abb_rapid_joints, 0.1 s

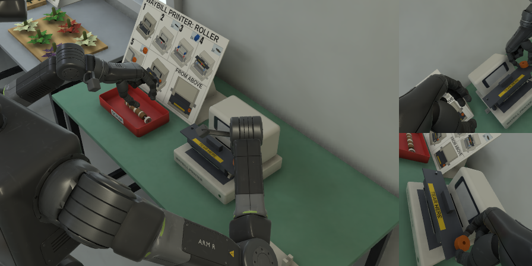R joints 36 35 -33 100 44 -73 7, 514 -185 125, 0 0 -100, 88 47 0, 11, tips 15 29 124, 15 66 125, 7 44 64, -10 41 57, -22 41 52. L joints 35 35 -34 125 37 -71 27, 462 88 242, 25 -24 -94, -83 44 -33, 30, tips 14 -24 124, 24 -69 125, 6 -69 125, -10 -40 66, -22 -39 60. Torso joints 364. Base. Camera -304 -647 1052, 61 44 -66, 58 -81 -1
T_ROB_R: MoveAbsJ [35.6,34.8,-33.3,100.1,44.1,-73.4,7.2], vmax, fine, tool0;
T_ROB_R: g_MoveTo 11.2;
T_ROB_R: Set_thumb [14.9,28.9,123.8];
T_ROB_R: Set_index [14.8,66.4,125.3];
T_ROB_R: Set_middle [6.9,44.0,64.4];
T_ROB_R: Set_ring [-9.6,40.6,57.4];
T_ROB_R: Set_little [-21.5,40.5,51.9];
T_ROB_L: MoveAbsJ [34.8,34.7,-33.5,125.0,36.7,-71.4,27.3], vmax, fine, tool0;
T_ROB_L: g_MoveTo 29.8;
T_ROB_L: Set_thumb [14.4,-24.4,124.3];
T_ROB_L: Set_index [23.7,-69.3,125.2];
T_ROB_L: Set_middle [6.1,-69.1,125.4];
T_ROB_L: Set_ring [-10.1,-40.4,66.2];
T_ROB_L: Set_little [-21.7,-38.8,59.9];
Set_torso [363.7];
Set_base [0.0,0.0,0.0];

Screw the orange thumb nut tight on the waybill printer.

T_ROB_R: MoveAbsJ [33.8,28.1,-33.9,104.3,20.0,-86.2,38.5], vmax, fine, tool0;
T_ROB_R: g_MoveTo 0.0;
T_ROB_R: Set_thumb [16.8,47.1,117.9];
T_ROB_R: Set_index [18.2,45.5,118.4];
T_ROB_R: Set_middle [6.9,44.4,63.3];
T_ROB_R: Set_ring [-9.7,40.8,57.2];
T_ROB_R: Set_little [-21.2,40.6,51.7];
T_ROB_L: Set_thumb [14.6,-24.3,124.3];
T_ROB_L: Set_middle [6.1,-69.2,125.4];
T_ROB_L: Set_little [-21.5,-38.8,60.0];
